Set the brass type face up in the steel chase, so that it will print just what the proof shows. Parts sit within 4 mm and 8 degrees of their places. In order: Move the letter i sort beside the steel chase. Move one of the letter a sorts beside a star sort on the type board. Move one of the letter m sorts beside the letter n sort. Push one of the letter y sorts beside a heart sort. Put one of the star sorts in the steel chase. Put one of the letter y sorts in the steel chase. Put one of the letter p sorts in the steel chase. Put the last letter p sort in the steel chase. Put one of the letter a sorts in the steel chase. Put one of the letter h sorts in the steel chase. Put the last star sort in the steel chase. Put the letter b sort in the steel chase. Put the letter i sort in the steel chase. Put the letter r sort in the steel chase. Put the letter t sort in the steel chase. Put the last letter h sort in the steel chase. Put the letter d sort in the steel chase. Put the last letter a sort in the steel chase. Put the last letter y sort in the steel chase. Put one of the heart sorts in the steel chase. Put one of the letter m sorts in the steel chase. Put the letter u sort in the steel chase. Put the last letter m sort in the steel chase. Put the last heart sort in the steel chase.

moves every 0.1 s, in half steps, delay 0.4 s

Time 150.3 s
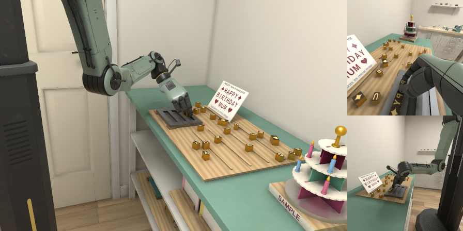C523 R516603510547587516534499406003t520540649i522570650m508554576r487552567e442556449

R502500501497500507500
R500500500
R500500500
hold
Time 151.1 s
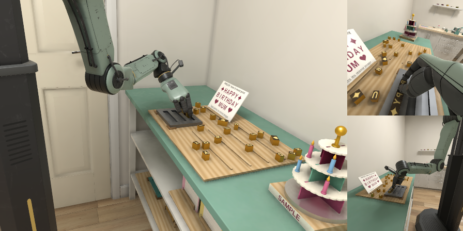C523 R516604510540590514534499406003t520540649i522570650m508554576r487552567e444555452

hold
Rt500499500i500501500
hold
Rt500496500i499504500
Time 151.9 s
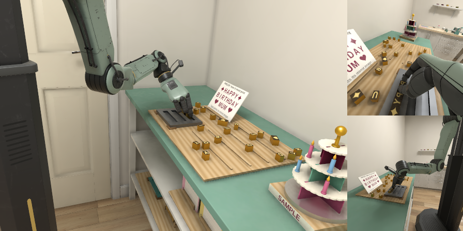C523 R516604510540590514534499406007t520537649i522573651m508554576r487552567e444555452

R499498502t500497500
hold
Rt500496500
hold
hold
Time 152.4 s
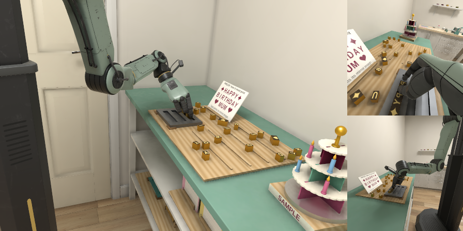C523 R516603510540590514534499406009t520536649i521576650m508554576r487552567e444555452

hold
R500488500t499496501
R501474498500496500500
R504468486498484504500
R509468471497468507500i500503500m500499506r500498505
R513472456496452509500t500498500i499506500m500499505r500499506
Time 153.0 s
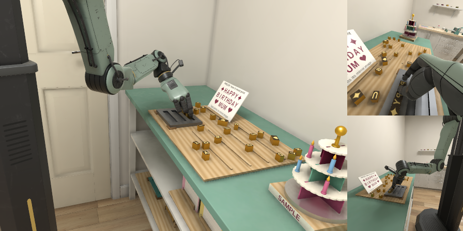C523 R516602510540590514534499406011t520534648i521576650m508554576r487552567e443555452

R515480447493442510500m500499509r500499506
R515488447491440509500r500499507
R516494450490442507500m500500506
R514498454489444506500r500499505
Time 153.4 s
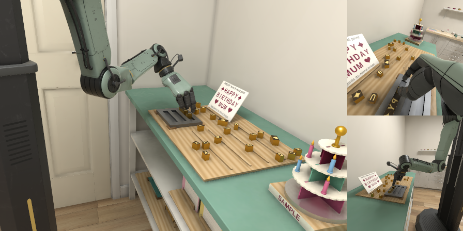C523 R518596505531593520555500417014t520532649i521578650m508553580r487550571e440558441

R513498456489446506500m500500503
R513500457489448504500
R512500459488448503500
R509500460486450502500
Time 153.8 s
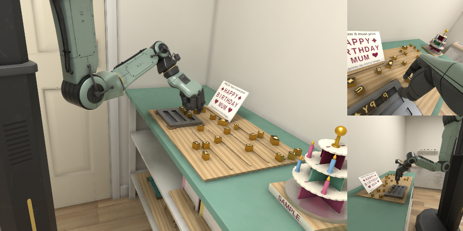C523 R520594494514596524586500449017t520531649i520582650m508552587r487549578e432559426

R508500462487452501500
R507502464487452499500
R508500462486452496500
R508500462485452495500
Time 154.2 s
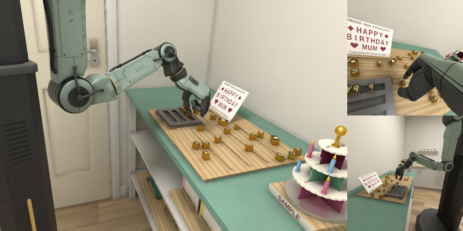C523 R523594485502598518599500487017t520530649i520582650m508552589r487549580e427559421

R506500461485452495500
R505502460485452493500
R503502460486450492500
R503500460486450492500
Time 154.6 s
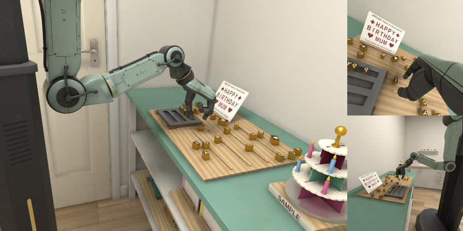C523 R524594476499600508597499524017t520530649i520582650m508552589r487549580e423559420

R503500460489452491500
R503502460490452489500
R502502457490450489500
R502502457490450489500
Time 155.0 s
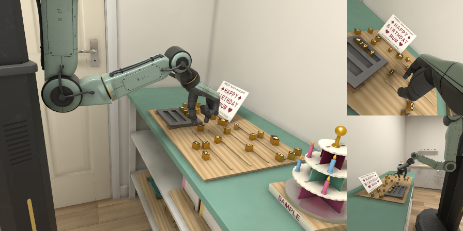C523 R526594467504600498581498559017t520530649i520582650m508552589r487549580e422559422

R501502454492450488500
R502502452493448486500
R502502451493446486500
R501504448495444487500
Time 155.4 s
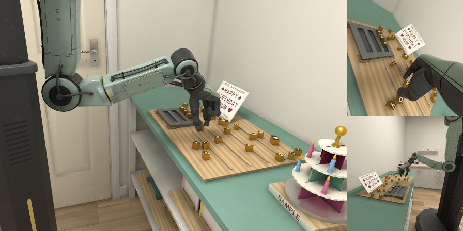C523 R526594457515599494553497585017t520530649i520582650m508552589r487549580e423559424

R500506445498442486500
R500510441498440484500
R501512439499440487500
R501516448500450489500
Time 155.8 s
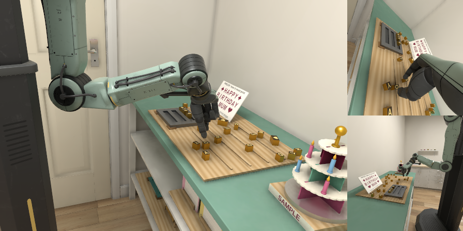C523 R527595446528596500514496599017t520530649i520582650m508552589r487549580e429559425

R500520461501462492500
R499520478500476496500
R498516490498490499500
R499508497
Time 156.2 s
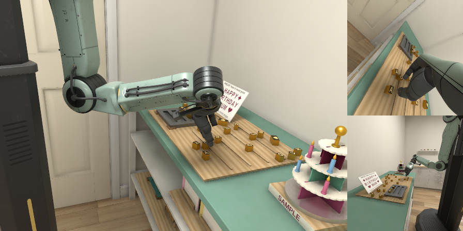C523 R528596436536592514475496597017t520530649i520582650m508552589r487549580e437559423

R498502499497500501500
R500500500
hold
hold
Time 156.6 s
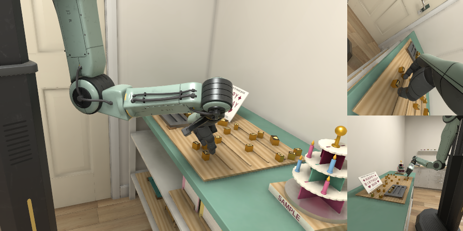C523 R528600432536591520460496592017t520530649i520582650m508552589r487549580e443559421

R500502500t500501500i500499500
R500508496
R497516492t500503500i500498500
R496522494
R496524498i500497500
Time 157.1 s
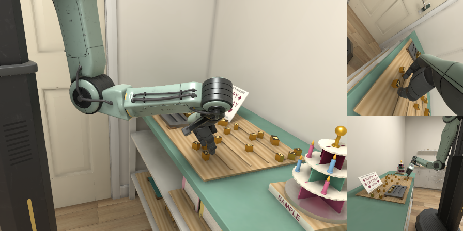C523 R528600432536591519460497592017t520530649i520582650m508552589r487549580e443559421

R497516501t500504500i501494500
R498508499t500505500i501493500
Rt500505500i501493500
Rt499505500
